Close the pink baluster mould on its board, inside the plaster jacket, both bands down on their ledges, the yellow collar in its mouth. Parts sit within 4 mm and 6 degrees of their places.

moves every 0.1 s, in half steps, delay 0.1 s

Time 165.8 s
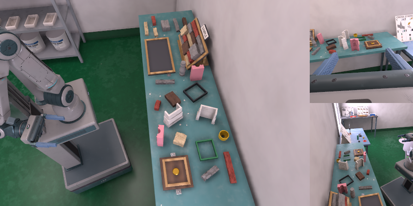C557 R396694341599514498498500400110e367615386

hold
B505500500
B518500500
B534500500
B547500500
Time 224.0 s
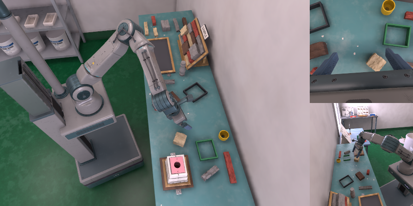C557 R527723369543589516535500406110e467652438

R531522610506486487500e472500553
R530522612506484487500e473502548
R530522612508484485500e474502544
R532522611508486485500e477504541
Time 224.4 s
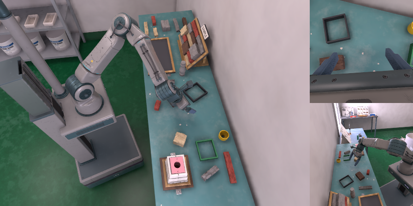C557 R534729396549583526547500412110e461652450

R529522609508486488500e480508538
R526522600508486488500e484510534
R522520584506488490500e490512526
R515528553505494494500e501516517
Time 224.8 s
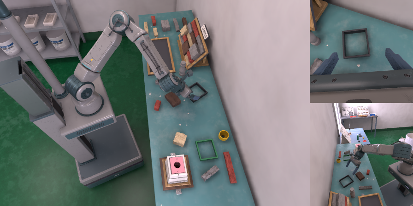C557 R540733418554576536555500417110e457653458

R507536525503496497500
R502532507
R500518500
R500508500
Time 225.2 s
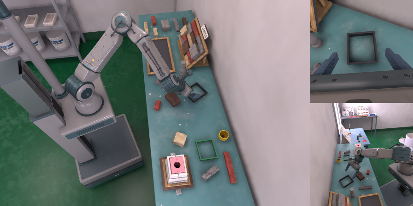C557 R542740423554575538558500418110e458656461

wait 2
R499500499
R500502500
R503512503
R509526505
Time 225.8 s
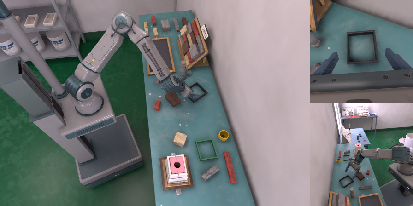C557 R542741423554575538557500418110e458657460

R512540508e517530507
R515548510e520538510
R513548509
R512540508
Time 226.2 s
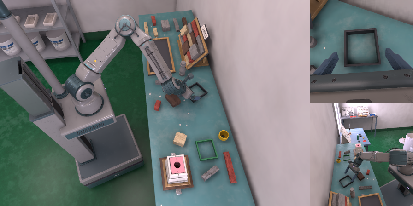C557 R544748425554575538558500418110e462663462

R509526505
R504516504
hold
hold
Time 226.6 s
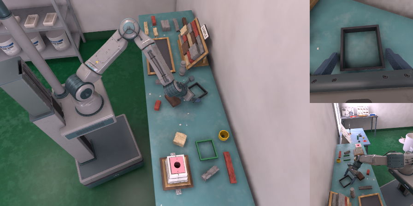C557 R546755426554575538558500418110e464667462

R500500500500502500460
R500500500500502500460
R500500500500500500460
hold
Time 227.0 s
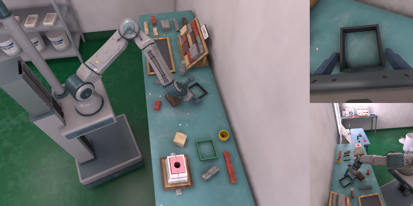C557 R546755426555575538557500418110e464667462

hold
R500500500500500500460
R500500500500500500490
R500500500500500500490
R500500500500500500490
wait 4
Re499488489
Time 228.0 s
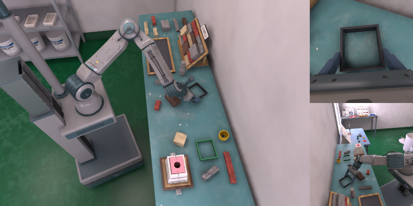C557 R546755426554575538557500418095e464667462

Re499460465
R500500497e498440445
Re499438435
Re497444434
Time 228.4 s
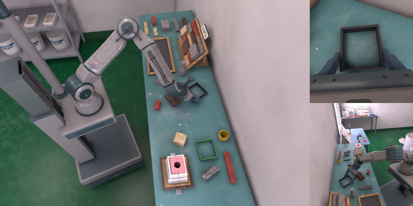C557 R546755426555575538557500418095e464660455

Re496450432
Re497456431
Re499462432
Re497468434
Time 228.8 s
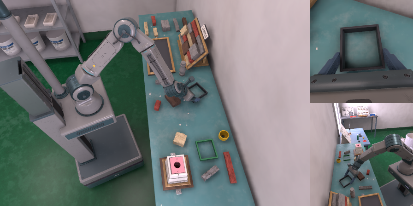C557 R546755426554575538557500418095e464649441

R500502497e497472434
Re497478434
Re496480435
Re497484436
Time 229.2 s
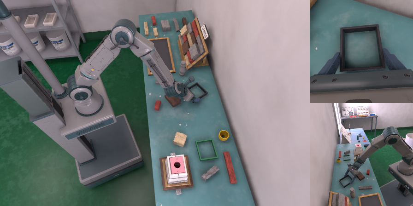C557 R546755426555575538557500418095e463643427

R500500500e496488441
R500488500e489486461
R499472499500502500500e481482483
R498444493500506500500e464468495
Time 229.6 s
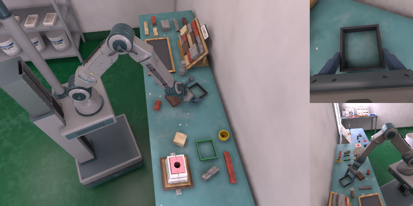C557 R546753426555575538557500418095e462640415

R496422483500510500500e452458497
R494412465500518500500
R488418447500528500500
R486438434500536500500
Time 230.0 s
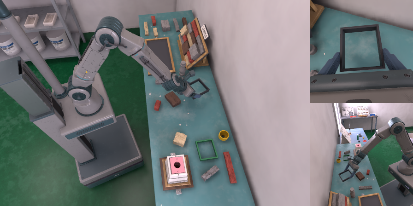C557 R545739422557575534551500414095e452631414

R484458430500538500500
R484474427500538500500
R483482429500538500500e473486503
R481488427500540500500
